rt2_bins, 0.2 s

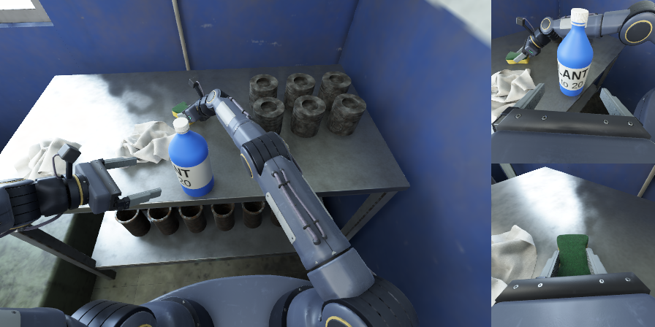R 775 169 23, 53 63 -57, 77 -64 0, 49. L 380 214 167, 53 -69 -50, -79 -61 0, 110. Camera 46 -4 638, 60 -5 -80, -7 -100 0

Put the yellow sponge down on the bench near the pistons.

0 135 121 128 128 128 128 147 128 128 128 128 128 128 0
